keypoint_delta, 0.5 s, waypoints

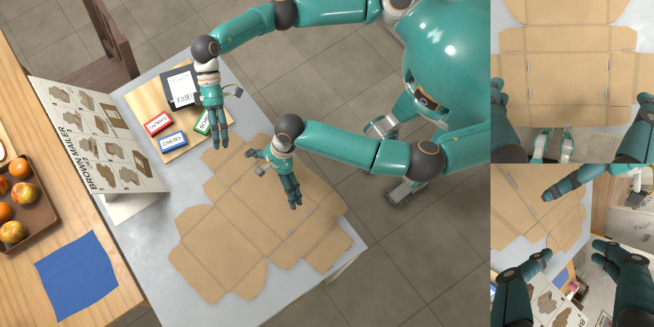R -158 1029 468, 7 62 -78, 29 -76 -57, 59, tips 0 -39 146, 12 37 146, -12 37 146. L -23 1125 380, -22 95 -22, -66 2 75, 126, tips 0 99 128, 12 -98 131, -12 -98 131. Base. Camera 2018, -8 93 36, 100 8 0

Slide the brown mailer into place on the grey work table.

R500500500499503503502496497t500500500i500501500m500501500 L505571491t500500500i500499500m500499500 B500500500
